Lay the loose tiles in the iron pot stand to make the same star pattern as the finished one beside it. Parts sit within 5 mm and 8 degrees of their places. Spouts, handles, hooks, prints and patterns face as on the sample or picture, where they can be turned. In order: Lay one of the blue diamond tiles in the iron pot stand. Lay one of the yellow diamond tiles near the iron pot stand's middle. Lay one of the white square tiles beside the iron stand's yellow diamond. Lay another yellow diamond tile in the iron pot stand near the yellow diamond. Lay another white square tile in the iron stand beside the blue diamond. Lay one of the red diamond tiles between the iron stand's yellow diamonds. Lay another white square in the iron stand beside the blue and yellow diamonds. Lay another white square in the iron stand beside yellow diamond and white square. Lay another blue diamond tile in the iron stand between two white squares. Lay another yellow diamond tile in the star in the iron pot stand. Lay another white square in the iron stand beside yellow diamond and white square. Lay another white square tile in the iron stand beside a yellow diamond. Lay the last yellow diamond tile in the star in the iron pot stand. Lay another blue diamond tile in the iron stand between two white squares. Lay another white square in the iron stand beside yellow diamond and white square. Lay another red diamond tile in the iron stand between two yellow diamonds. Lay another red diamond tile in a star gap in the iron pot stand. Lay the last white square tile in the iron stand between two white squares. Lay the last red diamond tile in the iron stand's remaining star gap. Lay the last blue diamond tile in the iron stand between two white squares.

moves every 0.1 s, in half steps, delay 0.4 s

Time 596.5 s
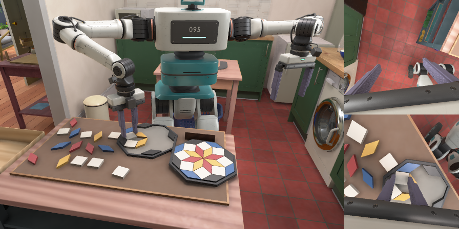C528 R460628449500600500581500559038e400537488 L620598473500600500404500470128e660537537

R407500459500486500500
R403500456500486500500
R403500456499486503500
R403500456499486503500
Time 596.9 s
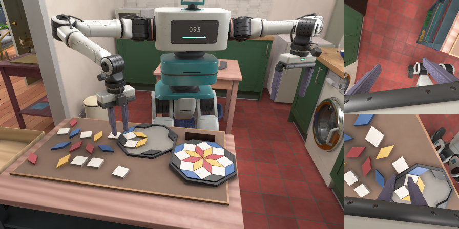C528 R448625444500600500577500564038e395536495 L620598473500600500404499470128e660537537

R403500456498486501500
R403500456498486501500
R403500456498488501500
R405504455501486502500e515500472
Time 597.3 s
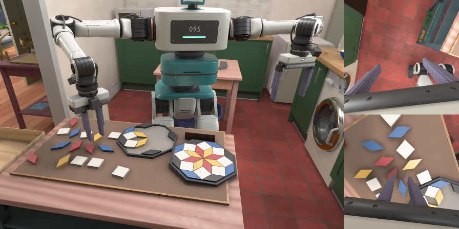C528 R426625434500600500570500572038e393538499 L620598473500600500404499470128e660537537

R406508457501486502500e521496466
R412510460498486501500
R421512464497488502500
R437514470499490503500
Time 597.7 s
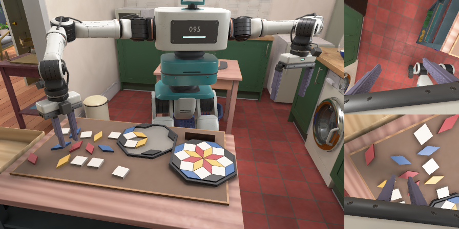C528 R405625425501600500563499578038e395539496 L620598473500600500404499470128e660537537

R457512480499492503500
R476506487498494501500
R487504494
R493502497
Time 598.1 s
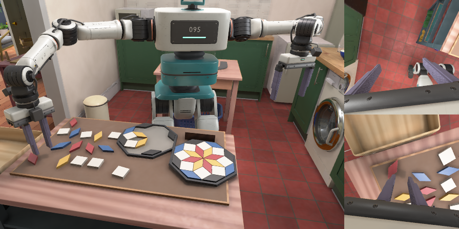C528 R386627417501600500555499584038e400541487 L620598473500600500404500470128e660537537

hold
hold
hold
R498510501
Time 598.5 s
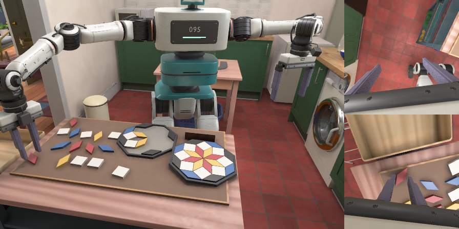C528 R382629415501600500551500586038e402543484 L620598473500600500404500470128e660537537

R498520501
R500520500
R502514499
R502506499
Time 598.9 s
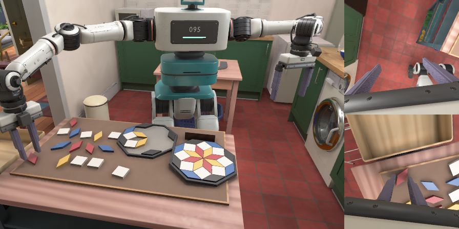C528 R381630414500600500552500586038e402543484 L620598473500600500404500470128e660537537

hold
R500500500500500500485
hold
hold
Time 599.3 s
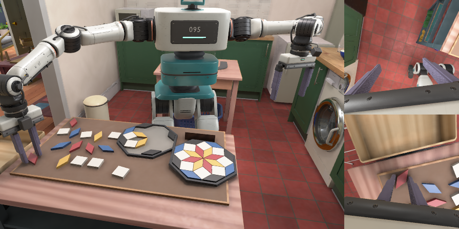C528 R381633414500600500552500586038e403545483 L620598473500600500404500471128e660537537

hold
hold
hold
hold
hold
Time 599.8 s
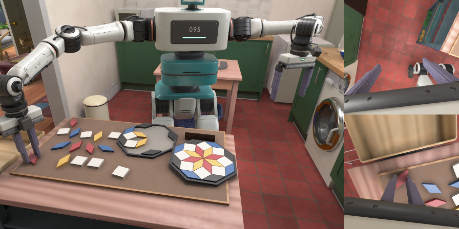C528 R381633414500600500552500586028e403545483 L620598473500600500404500470128e660537537

R500490500
R501478502
R512472504501496502500
R524472509501488502500
R548478517500478500500
R570486525499470498500
R584492530502466499500
